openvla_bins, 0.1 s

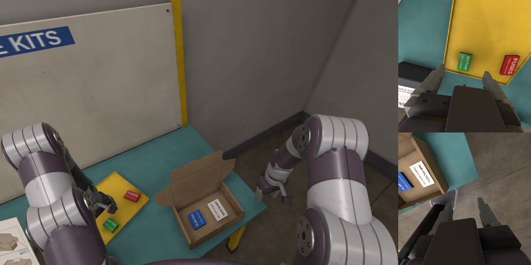R 261 250 764, -1 72 69, 95 -21 24, 60. L -386 348 795, 1 72 69, 50 -60 62, 91. Base. Camera 892, 0 -71 -70

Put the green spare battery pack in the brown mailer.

128 128 128 128 128 128 163 128 129 129 130 128 128 214 128 128 128
